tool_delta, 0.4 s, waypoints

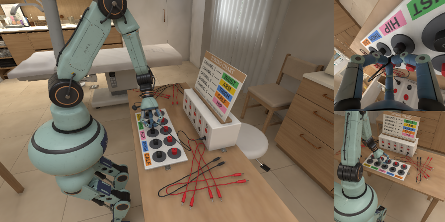R -83 551 652, 15 79 -60, 79 27 55, 9, tips 0 -12 133, 12 7 131, -11 7 133. Base. Camera 612, -1 57 82, 100 2 0

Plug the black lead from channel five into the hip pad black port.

R503502502499502498491t500509493i497498500m509490491 B500500500
